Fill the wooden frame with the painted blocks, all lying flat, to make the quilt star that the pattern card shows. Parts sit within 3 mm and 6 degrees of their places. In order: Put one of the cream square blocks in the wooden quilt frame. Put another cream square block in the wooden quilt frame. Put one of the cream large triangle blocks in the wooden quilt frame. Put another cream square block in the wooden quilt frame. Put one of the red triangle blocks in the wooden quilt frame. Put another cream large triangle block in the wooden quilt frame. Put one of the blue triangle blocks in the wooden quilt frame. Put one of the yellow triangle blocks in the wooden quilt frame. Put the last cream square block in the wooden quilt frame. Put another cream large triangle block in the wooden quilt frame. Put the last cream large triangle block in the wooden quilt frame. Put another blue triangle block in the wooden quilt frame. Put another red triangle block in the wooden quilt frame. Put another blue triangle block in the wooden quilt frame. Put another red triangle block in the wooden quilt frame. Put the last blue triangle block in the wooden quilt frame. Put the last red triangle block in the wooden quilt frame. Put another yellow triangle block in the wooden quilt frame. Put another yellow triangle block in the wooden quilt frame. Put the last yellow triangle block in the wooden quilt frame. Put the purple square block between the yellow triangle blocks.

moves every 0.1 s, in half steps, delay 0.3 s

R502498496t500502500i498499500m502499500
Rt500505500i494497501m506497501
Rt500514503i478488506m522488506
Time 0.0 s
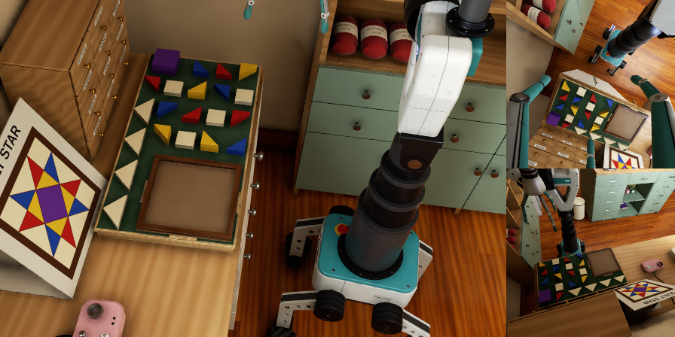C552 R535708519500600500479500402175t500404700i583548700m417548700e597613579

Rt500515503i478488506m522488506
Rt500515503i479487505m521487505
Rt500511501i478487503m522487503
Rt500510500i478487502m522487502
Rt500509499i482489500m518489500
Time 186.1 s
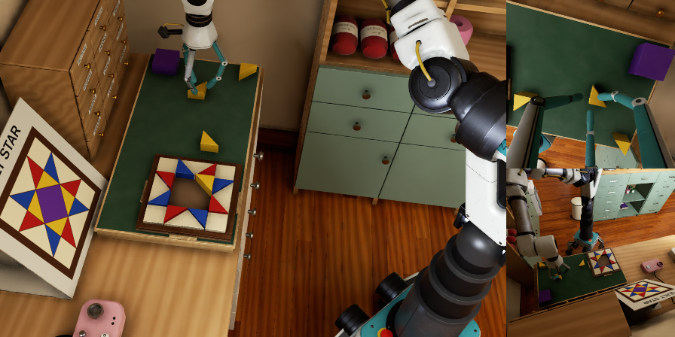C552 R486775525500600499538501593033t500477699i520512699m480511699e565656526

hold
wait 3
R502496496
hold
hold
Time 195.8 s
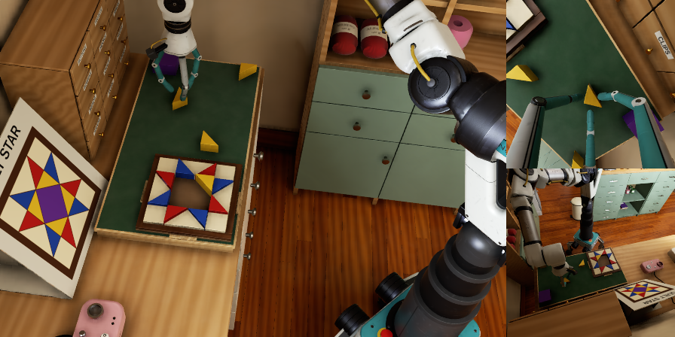C552 R474776520500600500470500595034t500477700i520512700m480512700e557665526

R504518497
R504524497
R503520499
R503512499
hold
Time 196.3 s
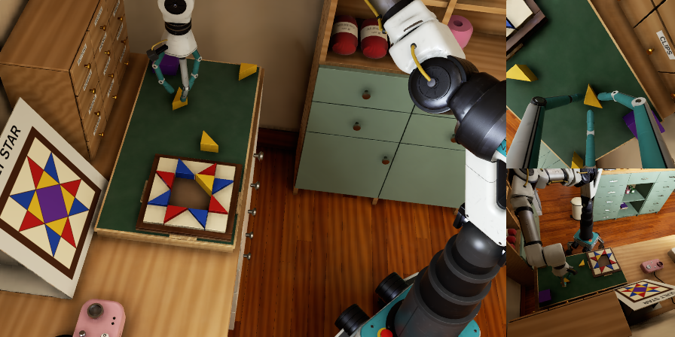C552 R474777520500600500470500595034t500477700i520512700m480512700e557666525

hold
hold
hold
Rt500505500i495497500m505497500
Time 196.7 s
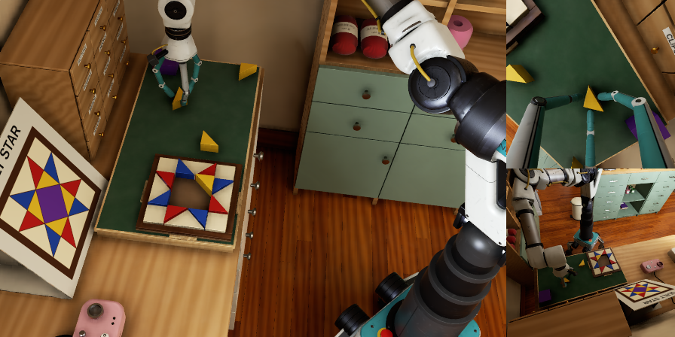C552 R474780520500600500470500595034t500477700i520512700m480512700e556667525

hold
Rt500505500i495497500
Rt500504499i495497499m504498499
Rt500507497i490495496m509495496
Rt500508497i490494496m510494496
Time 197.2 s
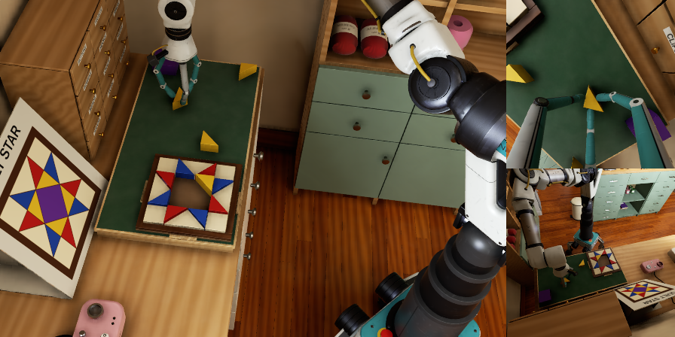C552 R474780520500600500470500595025t500481700i517509700m483509700e556667525

Rt500506498m509495497
Rt500506498m509495497
R503486499i490494496m510495497
R503464499t500507498
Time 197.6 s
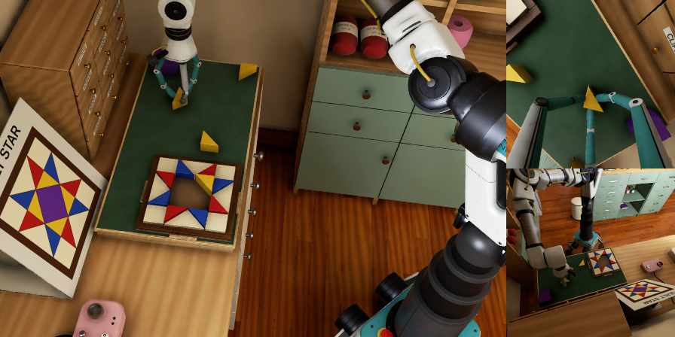C552 R474780520500600500470500595022t500483699i515509699m485508699e556667525

R504448491500502500500
R509442476500506500500
R514450447500512500500
R522462415498520499500
R526470388498526499500
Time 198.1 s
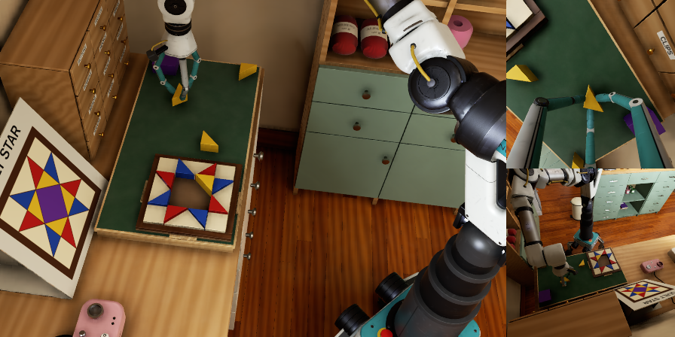C552 R474776519500600500470500595022t500483699i515509699m485508699e557665525

R530474375500530500500
R532478367500530500500e485494489
R533482365500530500500
R533486365498532499500
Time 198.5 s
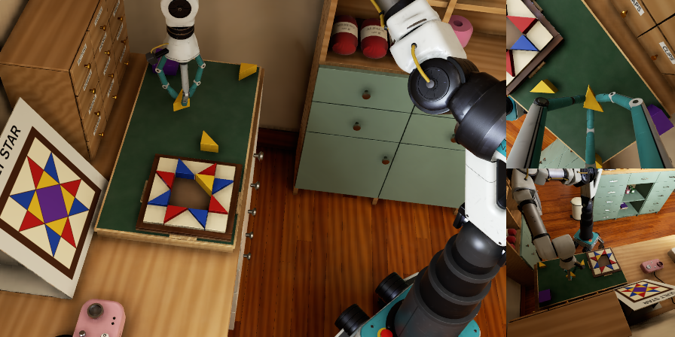C552 R477770506500600500481500598022t500483699i515509699m485508699e558661525

R533488365498532499500
R533490365498532499500
R533492365498532499500
R533494365498532499500
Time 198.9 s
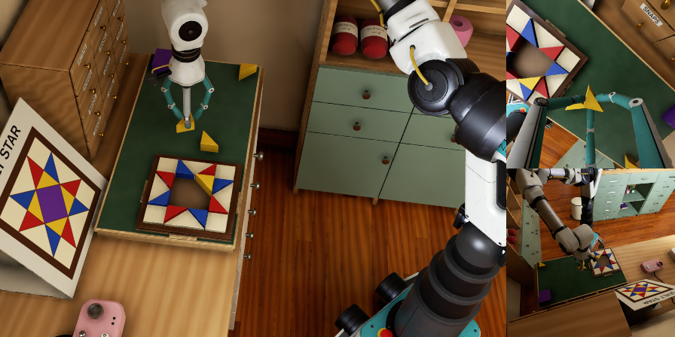C552 R481768485500600500497500600022t500483699i515509699m485508699e556659522

R533496365498532499500
R533496365500532500500
R533498365500532500500e438602482
R531504378500530500500
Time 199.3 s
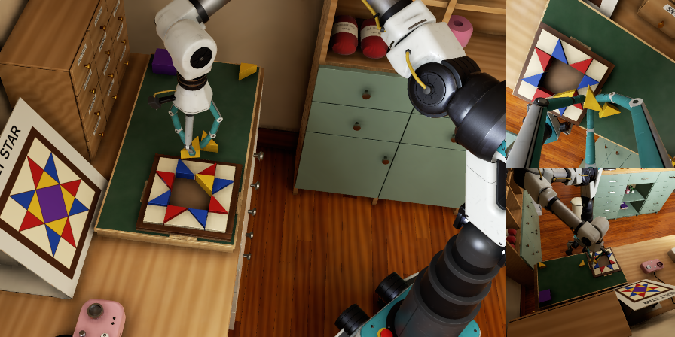C552 R486767464500600500514500599022t500483699i515509699m485508699e550661520

R525518399499524502500t500506499m510496497
R518522429499518502500
R510516460499512502500
hold
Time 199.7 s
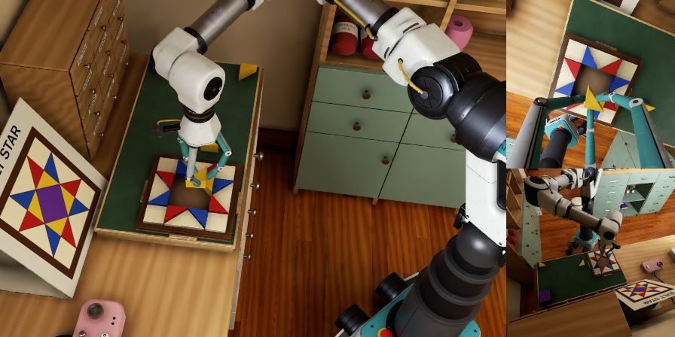C552 R491767444500600500530500595022t500483699i515509699m485508699e541674516

hold
hold
hold
hold
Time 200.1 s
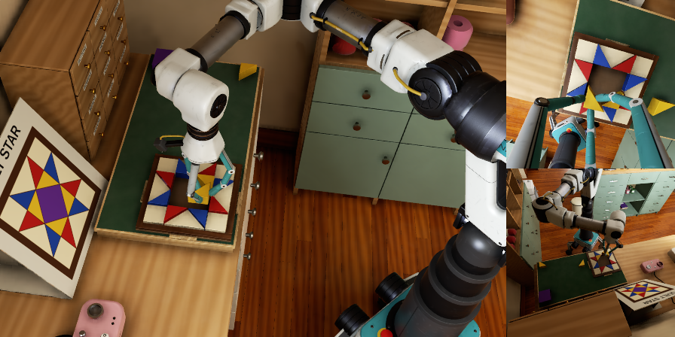C552 R492770437500600500537500593022t500483699i516509699m485509699e537695515

R502502496
R502510496500502500500
R502522496
R501532498
R504536497
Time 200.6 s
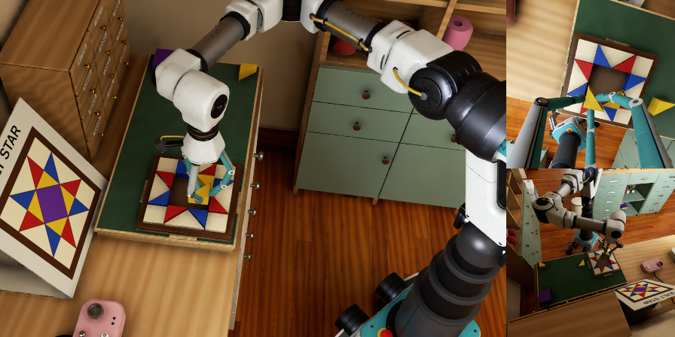C552 R492770437500600500537500593022t500483699i516509699m485509699e536695515

R504532497
R504522495
R504512495
hold
